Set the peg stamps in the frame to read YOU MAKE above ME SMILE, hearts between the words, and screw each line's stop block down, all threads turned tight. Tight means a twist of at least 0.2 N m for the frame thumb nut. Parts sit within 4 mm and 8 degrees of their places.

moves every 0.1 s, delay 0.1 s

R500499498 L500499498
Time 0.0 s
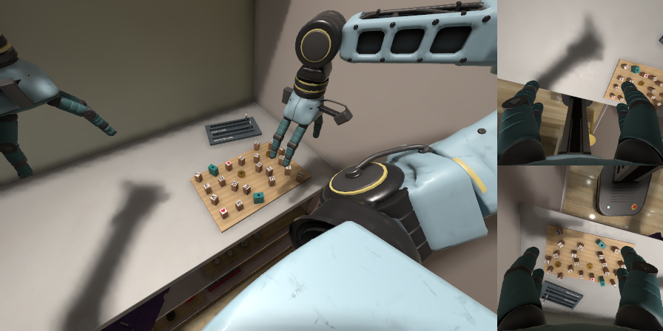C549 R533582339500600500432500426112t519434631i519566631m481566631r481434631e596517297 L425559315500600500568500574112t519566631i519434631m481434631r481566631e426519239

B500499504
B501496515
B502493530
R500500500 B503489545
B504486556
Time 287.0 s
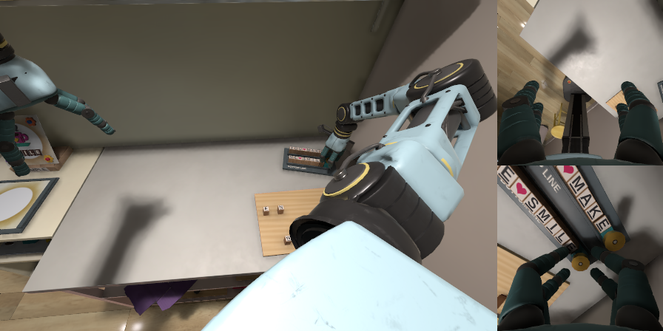C549 R587648386500600500557500582031t518476631i519523631m481523631r481476631e589544325 L424558315500600500568500574112t519566631i519434631m481434631r481566631e426518239

R500499499499429499500
R502499498498446493500
R504498499499465485500
R505498499501480479500
R505496501503488476500
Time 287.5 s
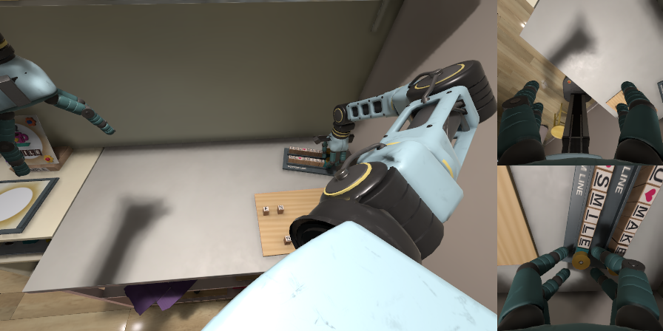C549 R588648386513599501490500599031t518476631i519523631m481523631r481476631e589545326 L424558315500600500568500574112t519566631i519434631m481434631r481566631e426518239

R505495501504491476500
R505494502505492477500
R504495501504494483500
hold
hold
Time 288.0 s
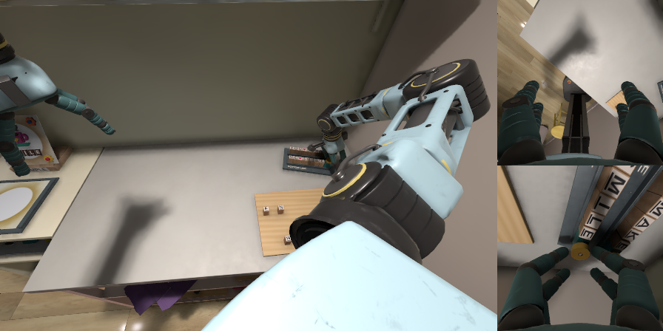C549 R591646387539592508480500598031t518476631i519523631m481523631r481476631e588545327 L424558315500600500568500574112t519566631i519434631m481434631r481566631e426518239

R500499499
hold
hold
Rt500510500i500490500m500494500r500510500
hold
Rt500505500i500495500m500494500r500505500
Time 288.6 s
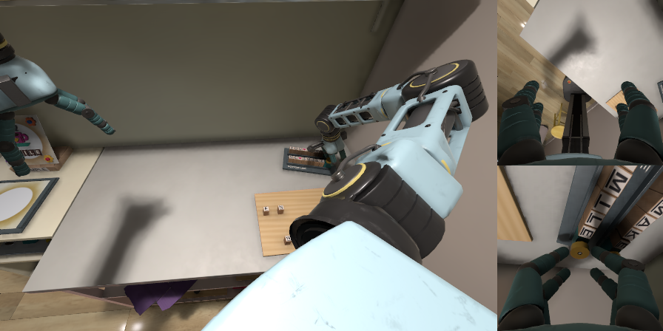C549 R591646387540591508479500598022t518481631i519519631m481521631r481481631e588545327 L424558315500600500568500574112t519566631i519434631m481434631r481566631e426518239

Rt500499499i500500499m500494500r500504500
Rt500508497i500490496m500493497r500507497
R500499499t500518493i500475489m500480490r500521490
Rt500526488i500464480m500469481r500531481
Rt500529485i500460475m500471480r500529480
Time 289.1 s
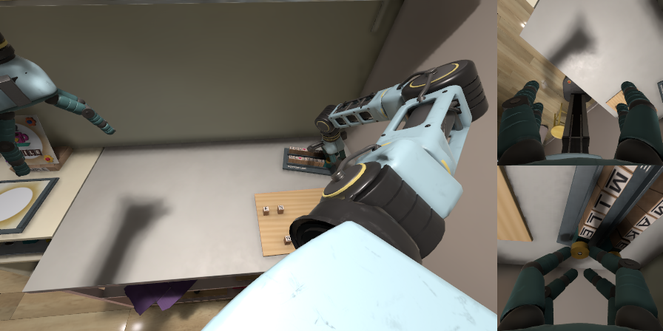C549 R591646387540591508479500598019t518482631i519518631m481507627r481495627e588545327 L424558315500600500568500574112t519566631i519434631m481434631r481566631e426518239

Rt500528486i500461476m500475484r500524483
Rt500527486m500476484r500523484
R500498499500504500500t500526487i500462478m500477485r500522485
R500498498500512500500
R500498497500519500500
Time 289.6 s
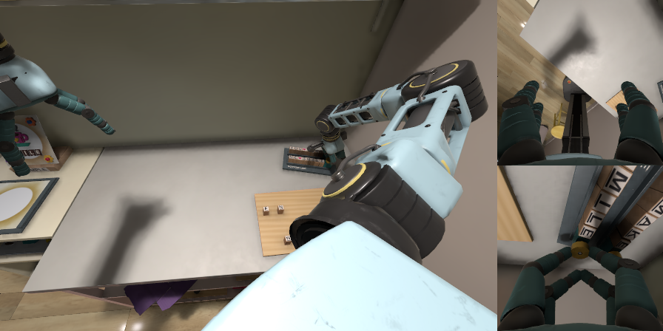C549 R591646387540591507484500599018t518483631i519517631m481506627r481496626e587546327 L424558315500600500568500574112t519566631i519434631m481434631r481566631e426518239

R500498497500524500500
R500498496500526500500i500464479m500478486r500522486
R499498496500526500500
R499498496500526500500
R499498497500526500500
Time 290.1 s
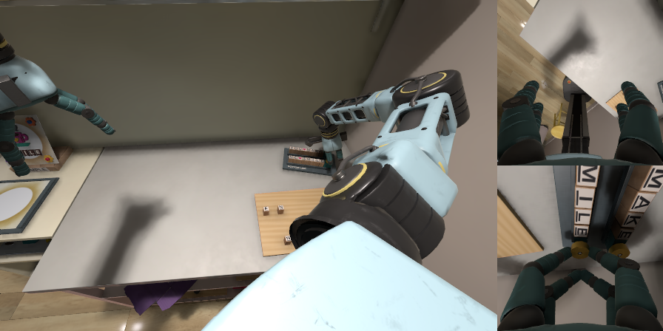C549 R591646386540591492518500598018t518483631i519517631m481506627r481496627e586551329 L424558315500600500568500574112t519566631i519434631m481434631r481566631e426518239

R499498497500527500500t500525488r500521486
R499498497500527500500
R499498497501526500500
R499498497501526500500m500479487
R499498497501522500500
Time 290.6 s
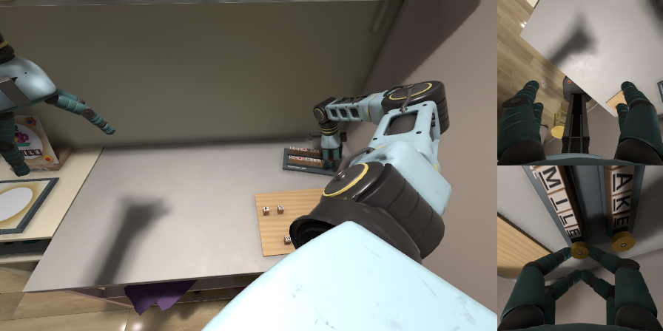C549 R591646384535591479552500586018t518483631i519517631m481506627r481496627e583556331 L424558315500600500568500574112t519566631i519434631m481434631r481566631e426518239

R499498498500515500500
hold
Rt501525488i500465480r500520487
hold
hold
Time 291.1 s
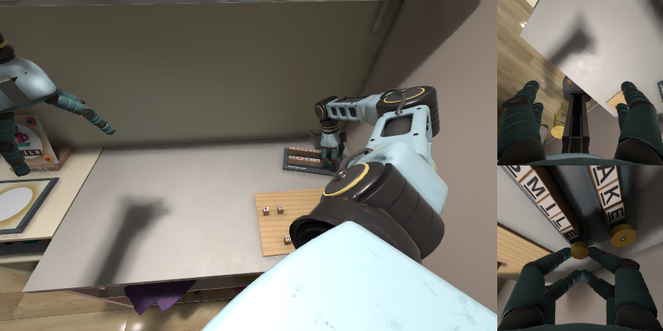C549 R590646384532591474562501578018t518483631i519517631m481506627r481496627e582558332 L424558315500600500568500574112t519566631i519434631m481434631r481566631e426518239

R500498498501507500500
R499498498501514500500
R499498497500519500500
R499498498500521500500
R499498498500522500500
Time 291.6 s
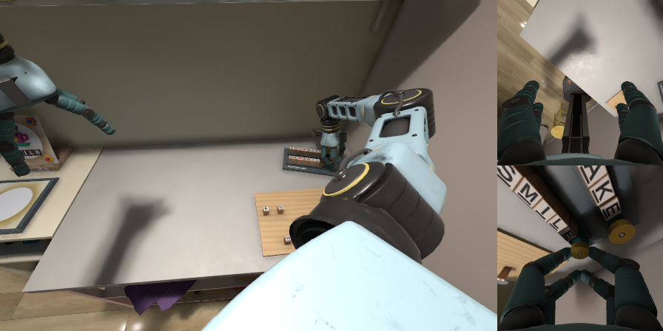C549 R590646383527591469574500567018t518483631i519517631m481506627r481496627e581560332 L424558315500600500568500574112t519566631i519434631m481434631r481566631e426518239

R498498498501522500500
R498498497501522500500
R499498497500521500500
R499498498500516500500
Ri499466480m500480487
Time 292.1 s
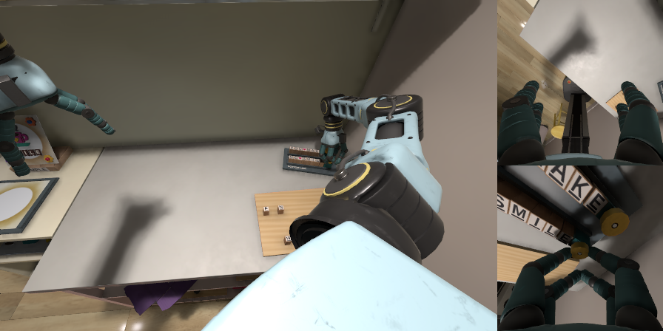C549 R589646383517591463590501544018t517483631i519517631m481506627r481496627e579563333 L424558315500600500568500574112t519566631i519434631m481434631r481566631e426518239

R500498498
Ri499466480
Ri499466481
Ri499466481
R501498498500499500500t501513495i499481492m500489494r500511494
R501498498500494500500t500499500i500500499m500499500r500499500
R501498498500490500500t500498500i500502500m500502500r500498500
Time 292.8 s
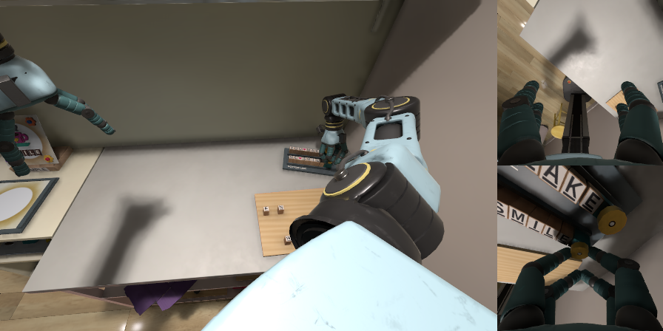C549 R589646383517591463590500543020t517481631i519517631m481507627r481495627e579563333 L424558314500600500568500574112t519566631i519434631m481434631r481566631e426518239

R501498498501488500500t500497500i500504500m500504500r500496500
R501498499501489500500t500494499i500507500m500510501r500489501
Rt501494500i500507500m500512503r500486503
Rt501498500i500503500m500511503r500487503
Rm500508502r500491502
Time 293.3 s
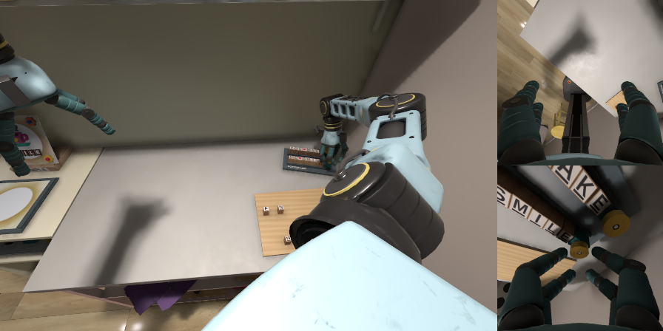C549 R589646383522591466584500554034t518474631i519525631m481519630r481482629e580561333 L424558315500600500568500574112t519566631i519434631m481434631r481566631e426518239

R500499498m500505501
Rm500503501r500497501
R500497498m500502501r500498501
R500488498
R500478498501500500500t500494500i500506500m500507500r500493500
R499471498507500504500t500488500i500512500m500513500r500487500
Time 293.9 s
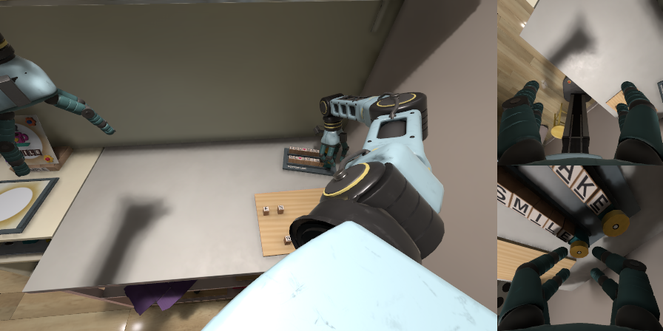C549 R589644383522591466584500554033t518475631i519525631m481524631r481476631e581559332 L424558314500600500568500574112t519566631i519434631m481434631r481566631e426518239

R498468498513500508500t500489500
R497467498518500512500e524448477
R496467497520500514500
R496468497520501515500i500502500
R496469497520501515500
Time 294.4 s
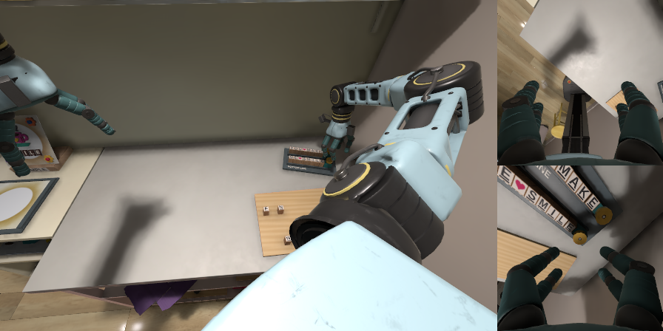C549 R588632384511598485584499555056t518463631i519536631m481536631r481464631e590539323 L424558314500600500568500574112t519566631i519434631m481434631r481566631e426518239

R496470498521501515500
R496472499520501514500
R498479499515500510500
hold
hold
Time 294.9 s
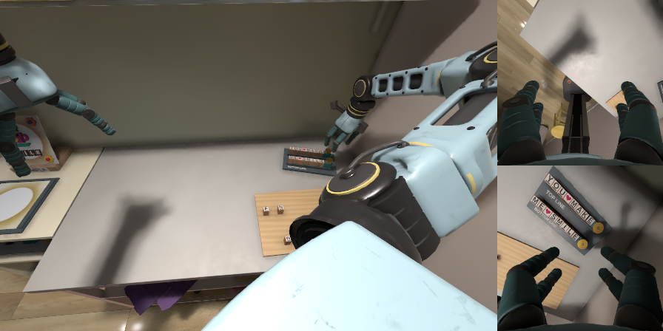C549 R586622385493599511584500554057t518463631i519537631m481537631r481463631e596529311 L424558315500600500568500574112t519566631i519434631m481434631r481566631e426518239

hold
hold
R500499498
hold
hold
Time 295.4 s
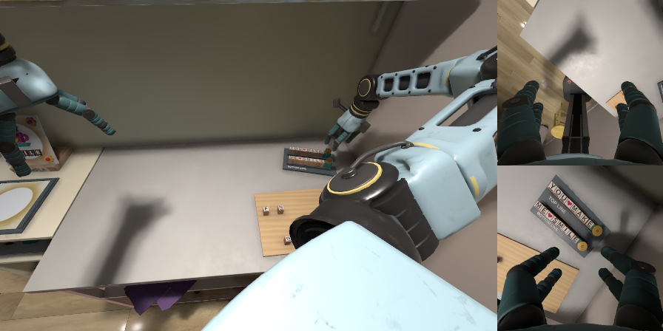C549 R586621385492599513584500554057t518463631i519537631m481537631r481463631e596529310 L424558315500600500568500574112t519566631i519434631m481434631r481566631e426518239

hold
hold
hold
hold
hold
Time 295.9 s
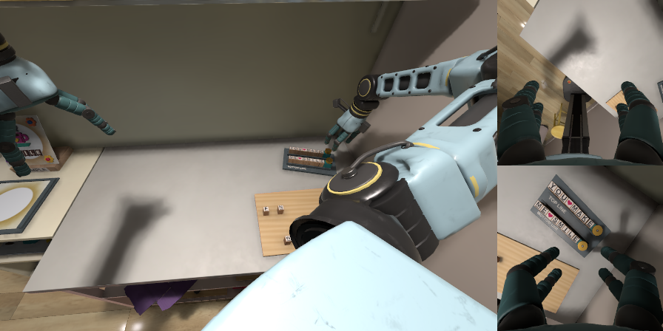C549 R586621385492599513584500554057t518463631i519537631m481537631r481463631e596529311 L424558315500600500568500574112t519566631i519434631m481434631r481566631e426518239

hold
hold
hold
hold
hold
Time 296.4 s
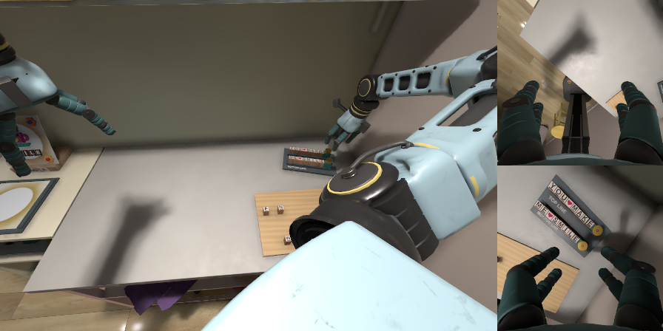C549 R586621385492599513584500554057t518463631i519537631m481537631r481463631e596529311 L424558315500600500568500574112t519566631i519434631m481434631r481566631e426518239

done
